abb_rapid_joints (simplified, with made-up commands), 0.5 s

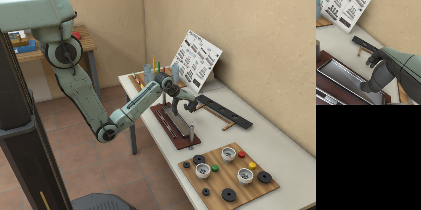R joints -9 8 112 -4 -83 8, 607 93 78, 1 2 -100, 100 2 1, 66, tips 20 14 149, 31 99 150, 8 99 150, -14 48 80. Torso joints 611. Base. Camera 54 -868 898, 32 75 -58, 92 -40 -2
MoveAbsJ [-9.3,8.1,112.0,-4.0,-83.0,7.9], v10, fine, tool0;
g_MoveTo 65.8;
Set_thumb [19.5,13.8,148.6];
Set_index [31.0,98.6,150.4];
Set_middle [8.4,98.6,150.1];
Set_ring [-13.7,48.1,79.6];
Set_torso [611.1];
Set_base [0.0,0.0,0.0];

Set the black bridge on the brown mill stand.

MoveAbsJ [-5.0,24.4,89.9,2.2,-77.2,-2.5], v300, fine, tool0;
g_MoveTo 66.1;
Set_thumb [19.1,14.2,148.7];
Set_index [30.9,98.9,150.4];
Set_middle [8.3,98.9,150.1];
Set_ring [-13.7,48.1,79.7];
